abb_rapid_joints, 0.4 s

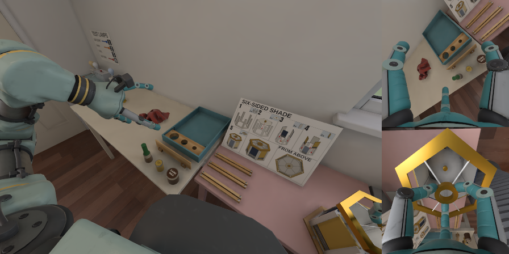R joints 109 87 -102 120 -125 118 44, 335 -454 193, 0 1 -100, -64 77 1, 41, tips 0 -26 145, 25 15 145, -26 14 145. L joints 63 71 -12 144 -124 115 -97, 381 277 374, 66 -31 -68, -54 -83 -15, 142, tips 0 82 147, 71 -41 147, -71 -41 147. Torso joints 305. Base. Camera 103 25 608, 71 23 -66, 31 -95 0
T_ROB_R: MoveAbsJ [109.2,87.4,-101.6,120.3,-124.9,117.9,43.5], vmax, fine, tool0;
T_ROB_R: g_MoveTo 40.6;
T_ROB_R: Set_thumb [0.0,-26.1,144.8];
T_ROB_R: Set_index [25.2,14.8,145.1];
T_ROB_R: Set_middle [-25.8,14.3,145.4];
T_ROB_L: MoveAbsJ [62.7,70.8,-11.8,144.0,-123.5,114.6,-97.0], vmax, fine, tool0;
T_ROB_L: g_MoveTo 142.1;
T_ROB_L: Set_thumb [0.0,82.0,146.6];
T_ROB_L: Set_index [71.1,-41.0,146.5];
T_ROB_L: Set_middle [-71.1,-41.0,146.5];
Set_torso [305.2];
Set_base [0.0,0.0,0.0];

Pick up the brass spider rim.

T_ROB_R: MoveAbsJ [106.9,88.5,-102.7,120.4,-125.2,114.3,43.4], vmax, fine, tool0;
T_ROB_R: g_MoveTo 26.0;
T_ROB_R: Set_thumb [0.0,3.2,128.7];
T_ROB_R: Set_index [-12.9,-7.1,118.6];
T_ROB_R: Set_middle [12.6,-7.2,118.8];
Set_base [0.0,0.1,0.0];
